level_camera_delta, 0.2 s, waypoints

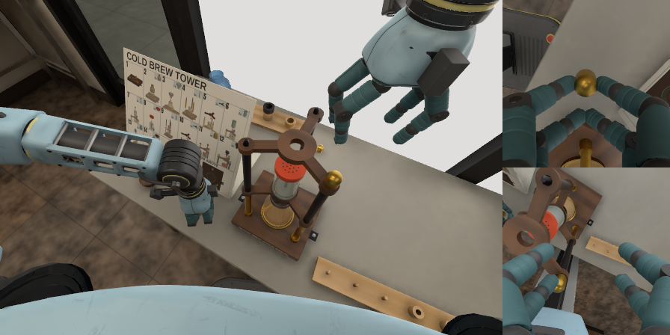R 155 225 204, -1 100 -1, 100 1 0, 61, tips 19 -39 131, 19 39 131, -19 39 131, -19 -38 131. L -122 549 208, 0 100 0, -7 0 100, 15, tips 18 15 130, 19 -16 130, -19 -7 127, -19 5 127. Base. Camera 619, 0 85 52, 100 0 0

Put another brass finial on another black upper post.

R534530559501500499500t500500500i500501500m500500500r500500500 L500432499500500500485t500488495i500519492m500507497r500493496 B500500500
